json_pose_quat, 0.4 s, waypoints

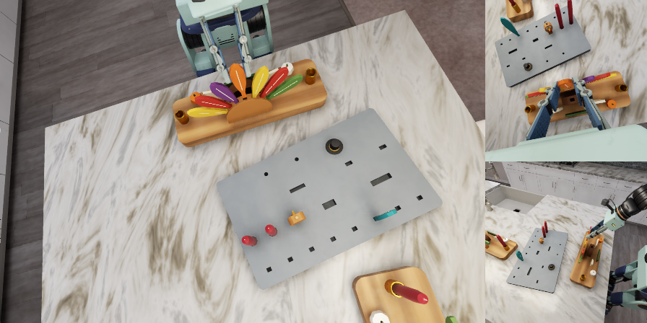R 429 39 225, 50 4 -87, 8 -100 0, 33. Camera 811 76 700, -33 -11 -94, 16 97 -17
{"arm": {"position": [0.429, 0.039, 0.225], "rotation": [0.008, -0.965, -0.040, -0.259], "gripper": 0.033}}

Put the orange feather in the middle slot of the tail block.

{"arm": {"position": [0.429, 0.039, 0.215], "rotation": [0.009, -0.965, -0.039, -0.259], "gripper": 0.027}}
